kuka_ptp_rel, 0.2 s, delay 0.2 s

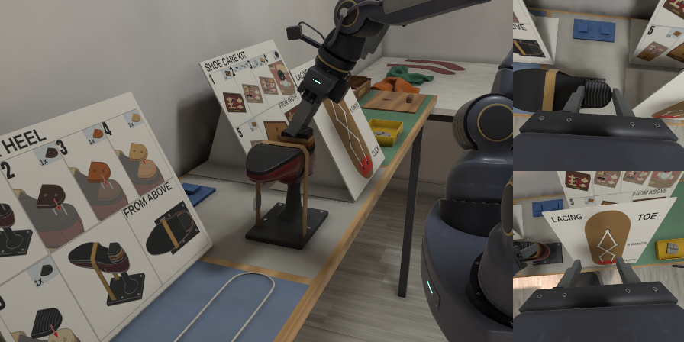R joints -2 -31 1 113 -27 74 17, 287 -331 299, 42 -12 -90, -27 -96 0, 66. L joints 90 -45 126 94 11 46 22, 410 -123 190, 44 -12 -89, -26 -97 0, 52. Torso joints 480. Camera 333 910 479, 14 -93 -35, -99 -15 0

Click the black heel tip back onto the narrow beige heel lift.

R: PTP_REL {A1 0.00, A2 -0.08, A3 0.06, A4 0.03, A5 0.00, A6 0.04, A7 0.03}
L: PTP_REL {A1 -0.63, A2 0.77, A3 -0.62, A4 -0.15, A5 -0.27, A6 0.41, A7 -0.05}
L: GRIP(42.1)
